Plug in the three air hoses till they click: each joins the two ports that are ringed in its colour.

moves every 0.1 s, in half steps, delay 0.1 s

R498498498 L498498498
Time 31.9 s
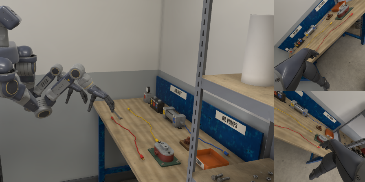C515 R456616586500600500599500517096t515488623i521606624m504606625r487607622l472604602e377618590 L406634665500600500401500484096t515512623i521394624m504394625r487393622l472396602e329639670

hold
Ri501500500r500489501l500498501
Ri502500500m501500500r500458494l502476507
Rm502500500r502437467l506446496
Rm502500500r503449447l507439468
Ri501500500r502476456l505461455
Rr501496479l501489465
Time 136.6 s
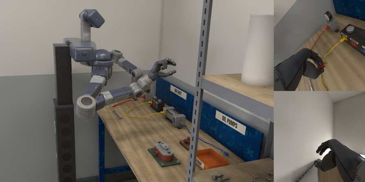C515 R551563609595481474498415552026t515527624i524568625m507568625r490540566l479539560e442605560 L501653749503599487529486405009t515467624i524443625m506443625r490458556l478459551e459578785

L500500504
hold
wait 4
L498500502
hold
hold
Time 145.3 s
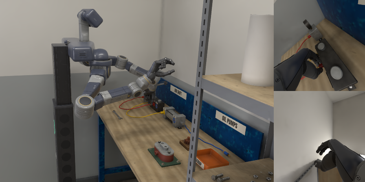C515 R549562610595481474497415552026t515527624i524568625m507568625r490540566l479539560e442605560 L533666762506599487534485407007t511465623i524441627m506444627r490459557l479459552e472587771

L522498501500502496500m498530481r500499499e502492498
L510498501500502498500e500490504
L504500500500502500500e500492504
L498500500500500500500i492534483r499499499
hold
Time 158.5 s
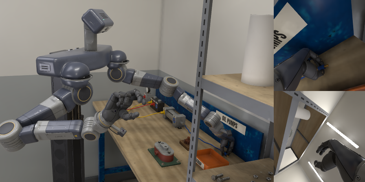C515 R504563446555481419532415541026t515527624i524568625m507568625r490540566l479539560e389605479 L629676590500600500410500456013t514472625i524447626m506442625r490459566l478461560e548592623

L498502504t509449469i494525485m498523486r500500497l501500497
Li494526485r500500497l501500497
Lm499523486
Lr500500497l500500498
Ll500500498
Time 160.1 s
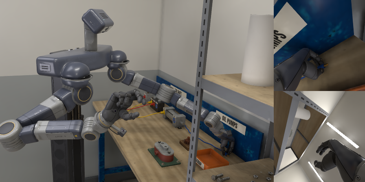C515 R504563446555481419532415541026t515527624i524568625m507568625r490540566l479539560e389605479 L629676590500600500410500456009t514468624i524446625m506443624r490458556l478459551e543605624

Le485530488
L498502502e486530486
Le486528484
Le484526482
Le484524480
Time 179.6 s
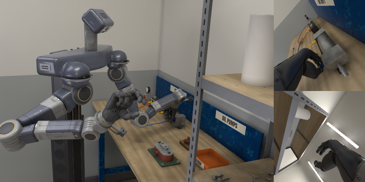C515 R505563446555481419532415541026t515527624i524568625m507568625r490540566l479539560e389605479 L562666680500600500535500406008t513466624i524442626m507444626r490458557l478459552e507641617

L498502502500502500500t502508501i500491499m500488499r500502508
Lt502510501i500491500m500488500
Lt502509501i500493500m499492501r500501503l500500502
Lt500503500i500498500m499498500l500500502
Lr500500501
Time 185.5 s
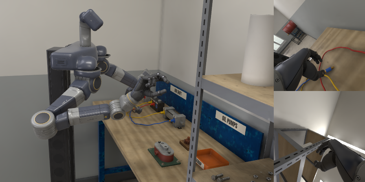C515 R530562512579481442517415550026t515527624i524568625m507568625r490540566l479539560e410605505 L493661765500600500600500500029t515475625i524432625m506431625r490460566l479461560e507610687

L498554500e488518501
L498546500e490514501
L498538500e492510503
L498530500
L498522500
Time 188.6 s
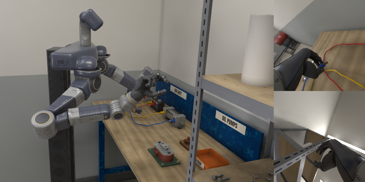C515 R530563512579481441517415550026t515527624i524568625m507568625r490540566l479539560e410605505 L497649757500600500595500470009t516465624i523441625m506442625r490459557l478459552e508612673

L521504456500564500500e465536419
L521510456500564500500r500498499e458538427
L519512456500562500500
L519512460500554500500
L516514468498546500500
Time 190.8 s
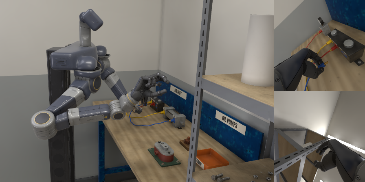C515 R530562512579481442517415550026t515527624i524568625m507568625r490540566l479539560e410605505 L522662745506600502532500405009t516465624i523441625m506442625r490457556l478458551e494626649

L537516514500502496500
L529510511
L519504508
L509500505t506453469
L502500502
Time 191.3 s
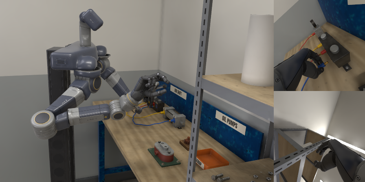C515 R530563512579481442517415550026t515527624i524568625m507568625r490540566l479539560e410605505 L531665748508600502531500405009t516465624i523441625m506442625r490457556l478458551e496625653

hold
hold
hold
L504500504
L509500509
L513500510
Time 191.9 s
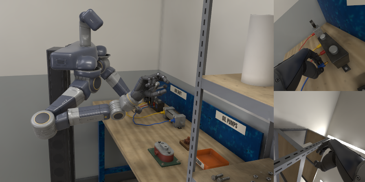C515 R530563512579481442517415550026t515527624i524568625m507568625r490540566l479539560e410605505 L532666748508600503531500405009t515465624i523441625m506442625r490457556l478458551e497624654

L513500508
L511498505
L509498505
L508500503
L508500503
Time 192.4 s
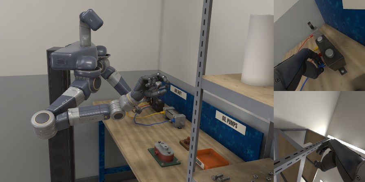C515 R530563512579481442517415550026t515527624i524568625m507568625r490540566l479539560e410605505 L535666750507600502531500405009t515465624i523442625m506442625r490457556l478458551e499623656

L506500503502500498500
L506500503
hold
hold
L510500503
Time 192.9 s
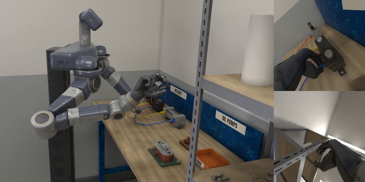C515 R530563512579481442517415550026t515527624i524568625m507568625r490540566l479539560e410605505 L536666750508600503532501405009t514465624i523442625m506441625r490457556l478458551e499623656

L516498504
L518498502500500498500
L520500500500498498500
L520500500
Lt511453470m499527483
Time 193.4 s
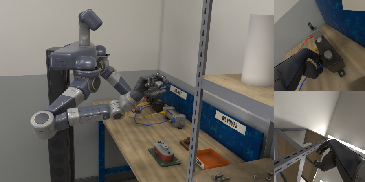C515 R529562512579481442517415550026t515527624i524568625m507568625r490540566l479539560e411605505 L536666751507600503534501406008t511465623i523442625m505440626r490457556l478458551e500622658

L514498500
L512500499
L512500499
hold
Lt512453470
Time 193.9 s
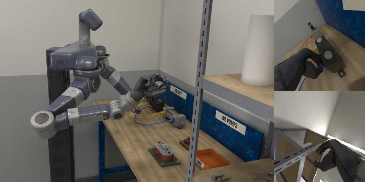C515 R530562512579481442517415550026t515527624i524568625m507568625r490540566l479539560e411605505 L536666751507600503534501406008t511465623i523443625m506440626r490457556l478458551e500622658

hold
Lt509463481i497520491m499521488
L508500497t503486496i499507498m500508497
L504500496t500501500i500499500m500499500
L504500496t499502500i500498500m499498500
Lt500502499i500497499m499497499
Lt500503500i500497500m500496500
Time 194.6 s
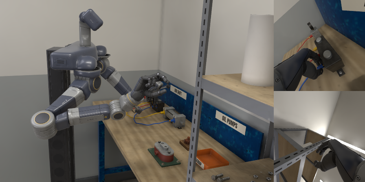C515 R530563512579482441517415550026t515527624i524568625m507568625r490540566l479539560e410605505 L537666750508600504533501406014t511468624i523439625m506438625r490457556l478458551e500623657

L496498500498500502500t502506500i500494500m500495500r500502504l500501504
L492500499495498507500t503504501i501496500m501497500r500501504l500501503
L492500499494496513500i501498500r500502507l501502506
L490500497497498512500l500500503
L490500497t501500500r500500504l500500503
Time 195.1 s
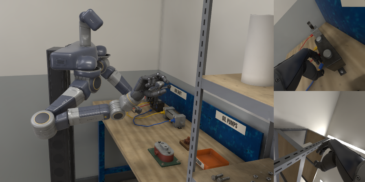C515 R530562512579481441517415550026t515527624i524568625m507568625r490540566l479539560e410605505 L536666750501600501534500406023t514473624i524435625m506434625r490459562l478460555e501621658

Lr500500502l500500502
L496498500r500500502
Lt501500500
Lr500500502l501500501
L496500500498498500500t500502500i500498500m500498500
L487496490500486500500t500502500e505492493
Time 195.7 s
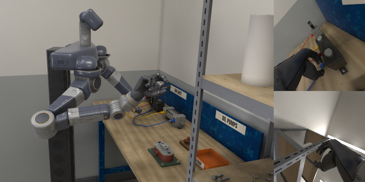C515 R530563512579481442517415550026t515527624i524568625m507568625r490540566l479539560e410605505 L535666749500600501534501406023t515473624i524435625m506434625r490459565l478460558e501622658

L476494481500474500500i500498500l500501501
L465496474500462500500
L455502473500456500500
L456510479500456500500
L462518483498462500500
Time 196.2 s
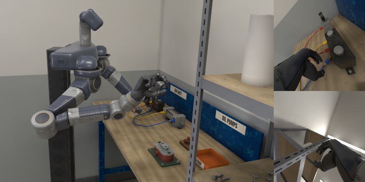C515 R530563512579481441517415550026t515527624i524568625m507568625r490540566l479539560e410605505 L526665743500600501561500421027t515474624i524432625m506432625r490459566l479461560e501621655

L471528491498472500500
L482534496500484500500
L492532499
L496528500
L498520500
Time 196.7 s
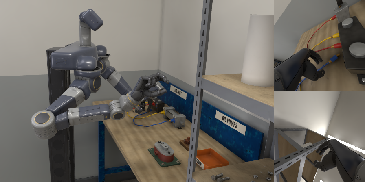C515 R530563512579481442517415550026t515527624i524568625m507568625r490540566l479539560e410605505 L521673741500600501575500434027t515474624i524432625m506432625r490459566l479461560e499623656

L498514500e504498502
L498508500
L500502500500500500500
hold
hold
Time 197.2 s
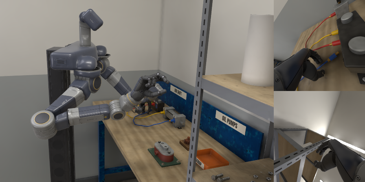C515 R530563512579481442517415550026t515527624i524568625m507568625r490540566l479539560e410605505 L521676741500600501575500434027t515474624i524432625m506432625r490459566l479461560e499623656

Lt500496500i500504500m500505500
L498500502
Lt500496500i500504500m500505500
L498500502t500496500i500505500m500505500
Lt500496500m500505500
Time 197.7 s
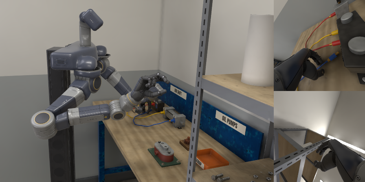C515 R530563512579481441517415550026t515527624i524568625m507568625r490540566l479539560e410605505 L521676741500600501575500434019t515471624i524437625m506437625r490459566l479461560e499623656

Lt500496500i500505500m500505500
Lt500496500i500505500m500505500
Lt500495500i500505500m500505500
Lt500495500i500505500m500505500
Lt500495500i500505500m500505500
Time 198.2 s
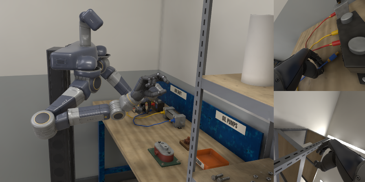C515 R530563512579481442517415550026t515527624i524568625m507568625r490540566l479539560e410605505 L521676741500600501575500434006t515466625i524444625m506445625r490459566l479461560e499623656

Lt500494500i500506500m500506500
L498500500t500493499i500506499m500506499
L499500494t500496499i499506499m500504499
L498500484t501486496i498506498m499507497r500500499l500500499
L493498473t501479493i497509497m498510495r500500497l501500497
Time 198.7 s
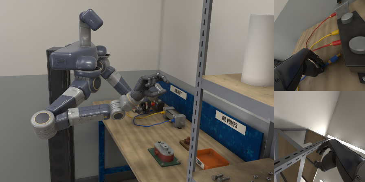C515 R530563512579481442517415550026t515527624i524568625m507568625r490540566l479539560e410605505 L521675740500600501575500433002t515466626i525449626m507449627r490459566l479461560e498623655

L490498467t502473490i496512495m498512493
L488498462r500500497l501499497
L489498458r500500497l501499497
L490500463r500500497
L492500469r500500497l500500498
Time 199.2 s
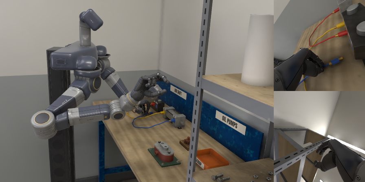C515 R530563512579481441517415550026t515527624i524568625m507568625r490540566l479539560e410605505 L519675730500600501575500433000t515465626i524449626m504450626r490459562l479460555e494625648

L493500477r500500497l500500498
L494500485l500500498
L497500494r500499497l500499498
hold
hold
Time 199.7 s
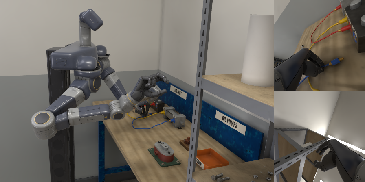C515 R530563512579481441517415550026t515527624i524568625m507568625r490540566l479539560e410605505 L518675725500600501575500434000t515465625i524449626m504450626r490459557l479459552e491627644

Lr499499499l500499499
hold
L498500500t502483493i498505497m502504496r500500501l500500501
Lt501498498i500490501m502492499r500503503l500501503
Lt500509499i500485500m502483500r500501505l500501505
Lt500513500i500484499m501483500r500501505l500501504
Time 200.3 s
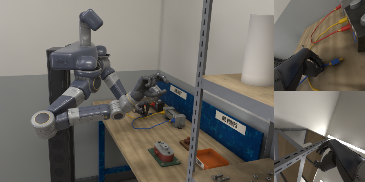C515 R530563512579481441517415550026t515527624i524568625m507568625r490540566l479539560e410605505 L518675725500600501575500433001t515463624i524446626m505448625r490459558l478459552e491627644

Lm501487500
Lt500505500i500496500m500496500r500500502l500500502
Lr500500502
L498500502r500500502l500500502
Lr500500502
Lr500500502l501500501
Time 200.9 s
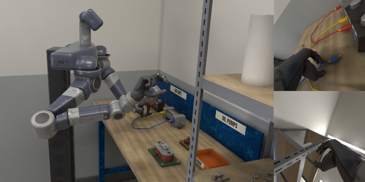C515 R530563512579481442517415550026t515527624i524568625m507568625r490540566l479539560e410605505 L518675725500600501575500434029t515475624i524432626m506431625r490460565l478460558e491627644

hold
L498498502l501501501e506492497
L498486502e511490495
L502472502
L511460507500502500500
L518456516500504500500
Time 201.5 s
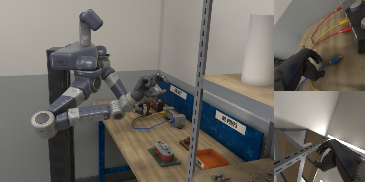C515 R530563512579481441517415550026t515527624i524568625m507568625r490540566l479539560e410605505 L519671725500600501575500433029t515475624i524432626m506431625r490460566l479461559e493624643

L527468523498506500500
L533486526498506500500
L531494526500506500500
L526496521502506500500
L518496514
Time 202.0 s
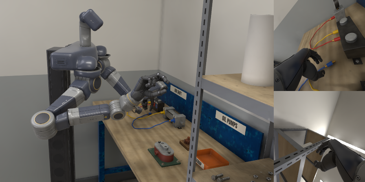C515 R530563512579481442517415550026t515527624i524568625m507568625r490540566l479539560e410605505 L526665731500600500571500430029t515475624i524432626m506431625r490460566l479461559e499620648

L511498509500502498500
L505498507
hold
hold
hold
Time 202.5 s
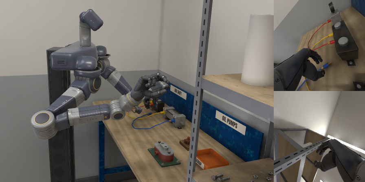C515 R530563512579481442517415550026t515527624i524568625m507568625r490540566l479539560e410605505 L529665733500600500570500428029t515475624i524432626m506431625r490460566l479461559e501619651

L495522507
L492542513500498500500
L493544511
L495536507500498500500
L498528504e499500506
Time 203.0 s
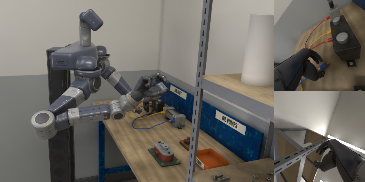C515 R530563512579481442517415550026t515527624i524568625m507568625r490540566l479539560e410605505 L529673735500600500571500429029t515475624i524432626m506431625r490460566l479461559e499621653

L498520502
L498508500
hold
Lt500499500
hold
Lt500496500i500505500m500504500
L494502499t500495500i500506500m500505500
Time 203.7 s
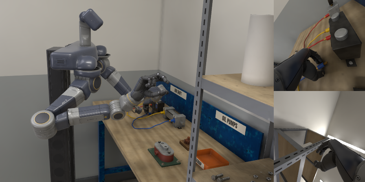C515 R530563512579481441517415550026t515527624i524568625m507568625r490540566l479539560e410605505 L529676735500600501571500429028t515475624i524432626m506432625r490460566l479461559e499622653

L490504499i500507499m500505500
Lt500496500i499507499m500505500
Lt500496500i499507500m500505500
Lt499496500m500505500
Lt499495500i500501500m500505500
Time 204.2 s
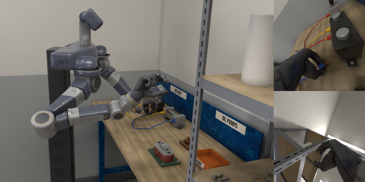C515 R530563512579481441517415550026t515527624i524568625m507568625r490540566l479539560e410605505 L528676735500600501571500429016t516470624i524440625m506439625r490460566l479461559e499622653

Lt499500500m500505500
Lt500489497i499507498m500504498
Lt502469487i497517494m499513493r500499498l500500498
Lt506452472i495525488m499521486r500500497
Lt507449468i495527486m499523485r500500497l501500497
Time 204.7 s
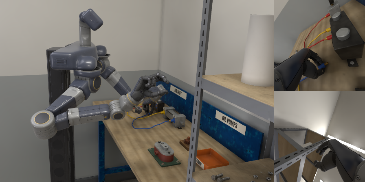C515 R530563512579481441517415550026t515527624i524568625m507568625r490540566l479539560e410605505 L528676735500600501571500429010t516468624i523443626m506443625r490460565l479461558e499622653

L498500502m499524485r500500497
L498484502r500500497l501499497
L496462500i495528485r500500497
L494436499500502500500r500500497l500500498
L484420500500508500500r500500497l500500498
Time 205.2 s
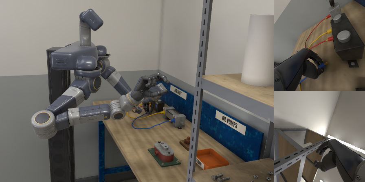C515 R530563512579481442517415550026t515527624i524568625m507568625r490540566l479539560e410605505 L527672735500600500571500429009t516466624i523443626m506443625r490460561l479460555e499621652

L457420507500524500500e491500471
L430436512500540500500e474516465
L422460513500544500500r500499498l500499498
L430480514500540500500
L446490512500532502500
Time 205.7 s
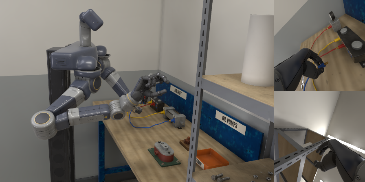C515 R530563512579481441517415550026t515527624i524568625m507568625r490540566l479539560e410605505 L515654737501600500551500414009t516467624i523443626m506443625r490460558l479460552e495624645

L463496510500522502500r499499499l500499499
L479500506500512502500
hold
L498500500500500500500t507452469r500498500
hold
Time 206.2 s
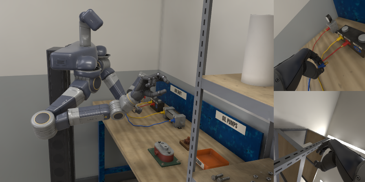C515 R530563512579481442517415550026t515527624i524568625m507568625r490540566l479539560e410605505 L506653739500600500534500406009t516467624i523443626m506443625r490459556l478458551e489628644

hold
hold
hold
L498502502
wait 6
L513508508
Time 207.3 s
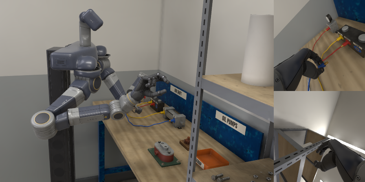C515 R530563512579481442517415550026t515527624i524568625m507568625r490540566l479539560e410605505 L506653739500600500534500406009t516466624i523443626m506443625r490457556l478458551e489628644

L531520514500502498500
L550530522
L563536528500500496500
L561536525500500496500
L554530522
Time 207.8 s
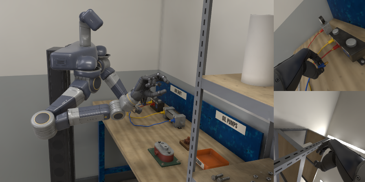C515 R530563512579481442517415550026t515527624i524568625m507568625r490540566l479539560e410605505 L519661743502600500534500406009t516466624i523443626m506443625r490457556l478458551e492627648

L546522520500502498500e522486521
L538514517e518486516
L527510511e512490514
L519506508
L509502505
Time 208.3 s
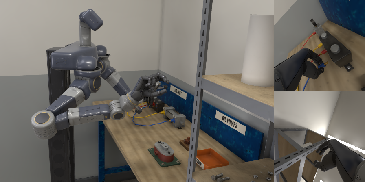C515 R530562512579481442517415550026t515527624i524568625m507568625r490540566l479539560e410605505 L530666748502600500533500406009t516466624i523443626m506443625r490457556l478458551e498624654

hold
hold
hold
hold
L504500504502500500500
L509500507
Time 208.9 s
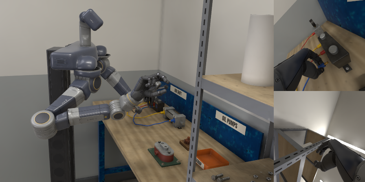C515 R530563512579481442517415550026t515527624i524568625m507568625r490540566l479539560e410605505 L531666748503600501533500406009t516466624i523443626m506443625r490457556l478458551e498623655

L513500508
L513500508t507452470i494529484r500500499
L513498506
L511498505
L507500505
